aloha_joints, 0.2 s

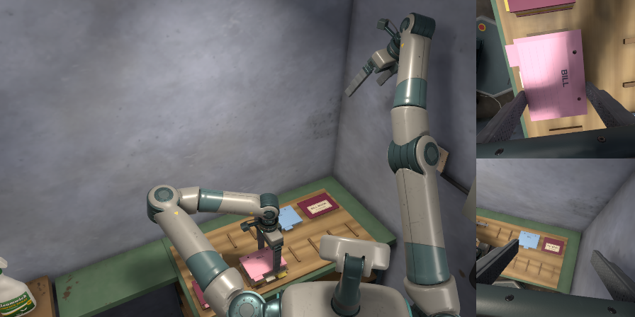R joints 147 -12 128 26 70 108 146, 671 -111 650, 39 34 -86, 59 -80 -4, 128. L joints 109 45 -107 133 -82 79 25, 447 194 74, 0 0 -100, 86 50 0, 102. Torso joints 631. Base. Camera -530 170 1289, 79 9 -61, 8 -100 -5
[1.909, 0.783, -1.866, 2.313, -1.432, 1.372, 0.438, 0.80, 2.557, -0.209, 2.240, 0.450, 1.226, 1.880, 2.543, 1.00, 0.631, 0.000, 0.000, 0.000]

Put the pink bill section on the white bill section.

[1.879, 0.781, -1.881, 2.315, -1.472, 1.359, 0.448, 0.72, 2.557, -0.210, 2.240, 0.451, 1.226, 1.879, 2.543, 1.00, 0.631, 0.000, 0.000, -0.001]
